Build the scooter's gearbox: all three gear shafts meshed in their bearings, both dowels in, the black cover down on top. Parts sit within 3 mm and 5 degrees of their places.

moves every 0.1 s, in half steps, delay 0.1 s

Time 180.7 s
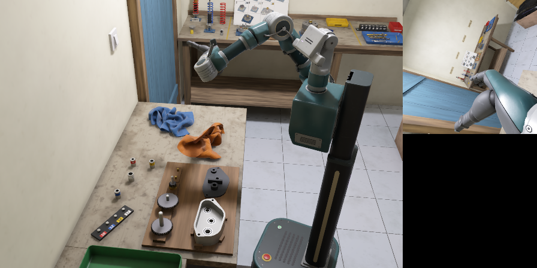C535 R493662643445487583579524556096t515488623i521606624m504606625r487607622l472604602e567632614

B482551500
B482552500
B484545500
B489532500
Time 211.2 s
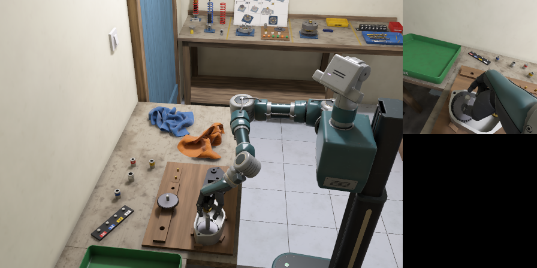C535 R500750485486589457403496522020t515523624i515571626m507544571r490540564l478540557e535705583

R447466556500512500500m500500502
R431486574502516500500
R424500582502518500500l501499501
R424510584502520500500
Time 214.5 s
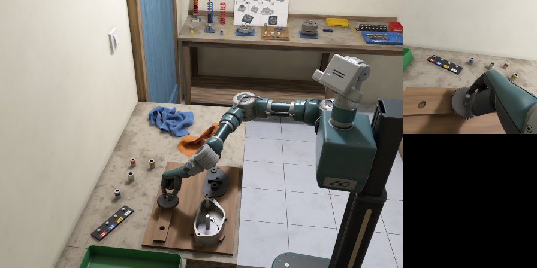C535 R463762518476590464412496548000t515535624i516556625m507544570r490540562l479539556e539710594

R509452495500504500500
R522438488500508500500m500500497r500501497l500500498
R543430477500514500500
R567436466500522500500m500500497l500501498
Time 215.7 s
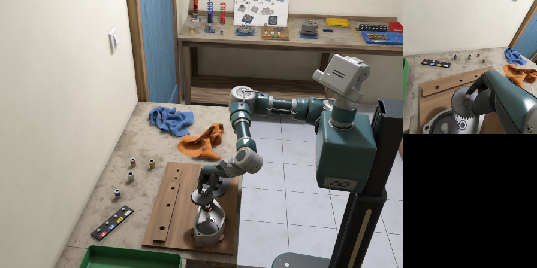C535 R496741502463590475437495577000t514535624i517557626m507545562r490543556l478541551e534691573

R525512489500508498500
Rt505516494l500501500
hold
R504496500
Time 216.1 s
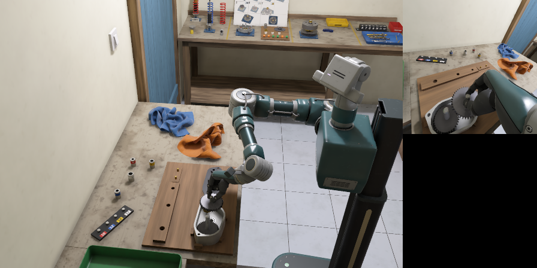C535 R504743498462590479443495582000t515535624i517557626m507545562r490543556l478541551e533691567

hold
hold
R502502498
R502508498
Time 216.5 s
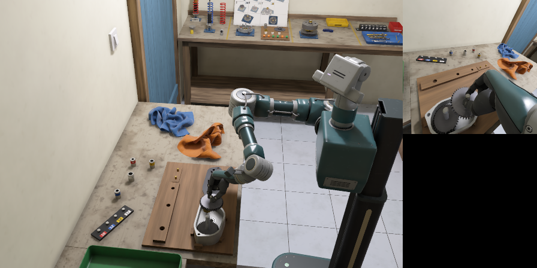C535 R504743498462590479443496582000t516535624i517557626m507545562r490543556l478542551e533691567

R502520498
R502528500
R504536500
R504536498e498538502
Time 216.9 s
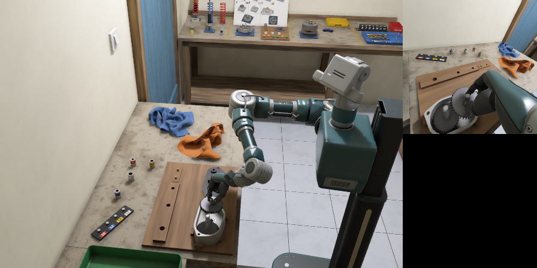C535 R504747498462590479443496582000t516535624i517557626m507545562r490543556l478542551e533693567

R502530496e498544502
R502524498
R502516498e500522500
R502510498e502516502
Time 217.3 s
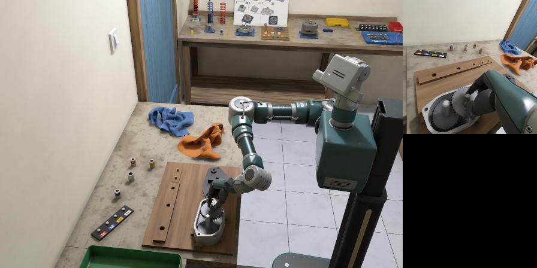C535 R504754498462590479443496582000t516535624i517557626m507545562r490543556l478542551e533700567

hold
hold
hold
hold
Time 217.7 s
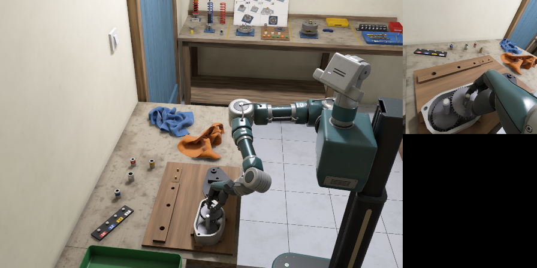C535 R504756498462590479443496582000t516535624i517557626m507545562r490543556l478542551e533702567

hold
R502498498
R502502500e500514504
R502506500e501526506
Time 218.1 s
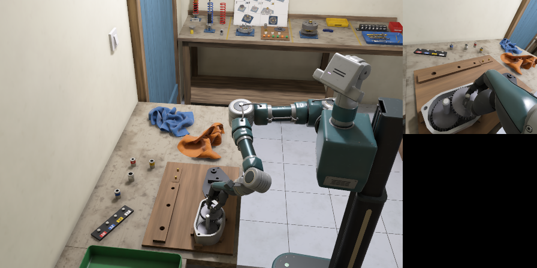C535 R504756498462590479443496582000t516535624i517557626m507545562r490543556l478542551e533702567

R502508500e502526504
R502504500e502516500
R504510498e502518502
R502506500e502512504
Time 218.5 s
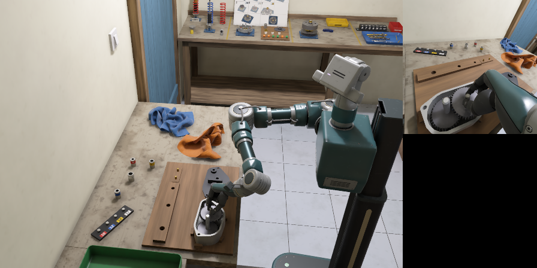C535 R504758498462590479443496582000t516535624i517557626m507545562r490543556l478542551e533706567

R502508500e502508502
R502508500e500500500
R502508498
R502506500
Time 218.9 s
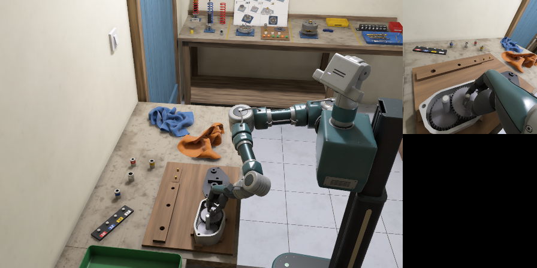C535 R504760498462590479443496582000t516535624i517557626m507545562r490543556l478542551e533708567

R502500500
hold
hold
R502500498t502508498i501492497
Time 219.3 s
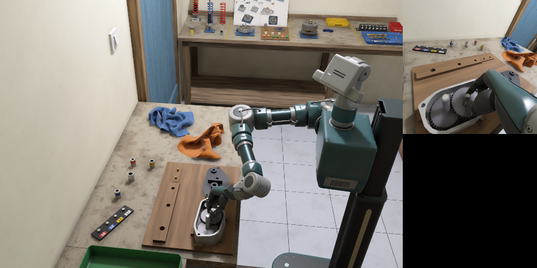C535 R504761498462590479443496582000t516535624i517557626m507545562r490543556l478542551e533708567

R502502498t500499500i500499500
Ri500501500
Rt500499500i500501500
Rt500498500i500502500
Rt500497500i500502500
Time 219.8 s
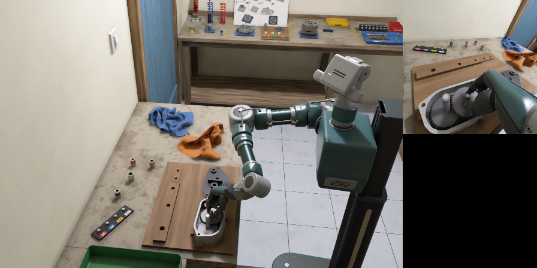C535 R504761497462590479443496582004t516533624i517559626m507545562r490543556l478542551e533709567

Rt500495500i499506500m500499504r500498504l501498503
Rt500497500i499505500r500499503l500499503
Rm500499507r500498507l501498506
Rt499501500i499500500m500500504r500499504l500500504
R502486500t499496500i499504500r500500504l500500503
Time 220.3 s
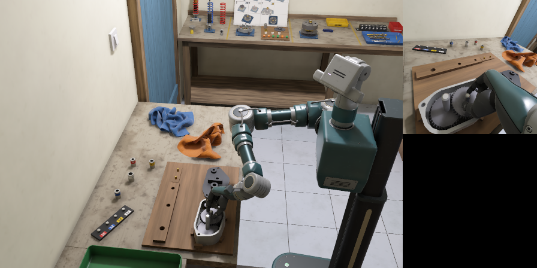C535 R504761497462590479443496582010t516529624i516565626m507544567r490542560l478540554e533709567

R502468500t499495500i499505500m500500502r500500502l500500502
R497450508502496500500r500500502
R489444521504490498500t500498500m499500502
R476450548507484495500m499500502r500499501l501500501
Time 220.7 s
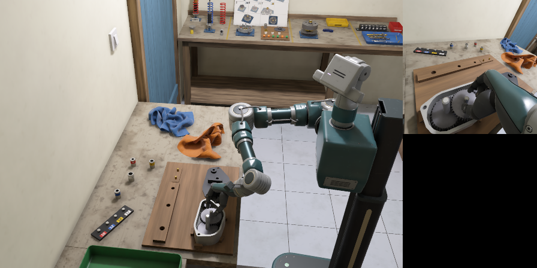C535 R503756498462590479442495582016t515525624i515569626m507544571r490541564l478540558e533705568

R465464574511480493500m500500502r500499501e512432584
R455480593513476493500m500500502r500499501
R452490599515474492500m500500502l500499501
R452502597515470490500
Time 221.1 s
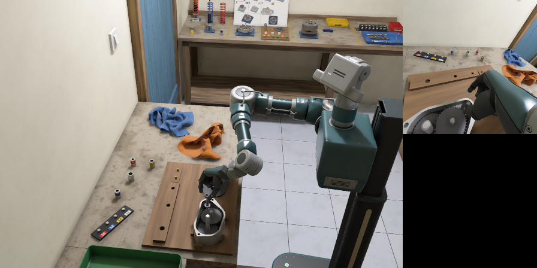C535 R497748511469593480432493573017t515524624i515570626m506543573r490540565l479540559e535693583

R453508593517468490500
R455512591517466492500
R455516589517466490500
R455518589517466490500
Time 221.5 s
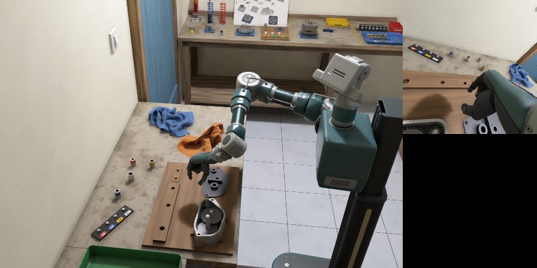C535 R489750529478596484419491558017t515524624i515570626m506543574r490540566l479539560e543690602

R455522589517468490500
R455526591517470492500e534518550
R455530591515470492500
R457534590513474493500
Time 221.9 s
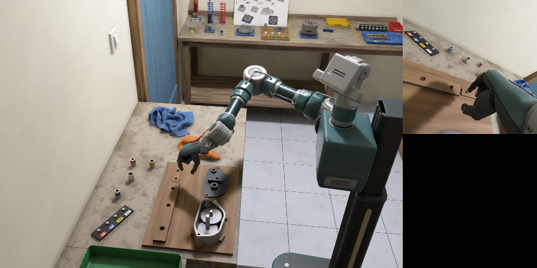C535 R479754550489599493406492534017t515524624i515570626m506543574r490540566l479539560e550690614

R460532582511478495500
R468532563511484495500
R479528542506488497500
R489520521504494498500
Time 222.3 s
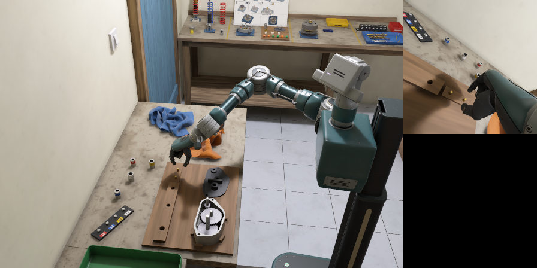C535 R471761567495600499402495518017t515524624i515570626m506543574r490540566l479539560e555693620

R497510508
hold
hold
hold
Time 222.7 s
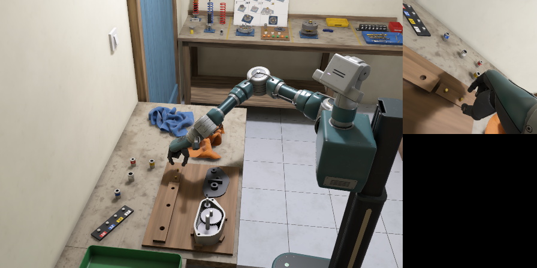C535 R469764570496600501401496515017t515524624i515570626m506543574r490540566l479539560e555694620

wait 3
R502498496
hold
hold
R500500498t500501500i500497499
R500508498i500496499
R500516498t501506499i501493499m500500499r500500499l500500499
R498522498t500502500i500498500m500500501r500501500l501500500
